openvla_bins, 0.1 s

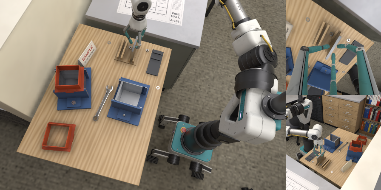R -40 -283 1041, -11 35 93, 96 27 1, 31, tips 0 -22 199, 19 11 199, -19 11 199. Base. Camera 987, 10 -35 -93

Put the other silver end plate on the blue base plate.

128 129 132 128 128 128 46 128 128 128 128 128 128 128 128 128 128 128 128
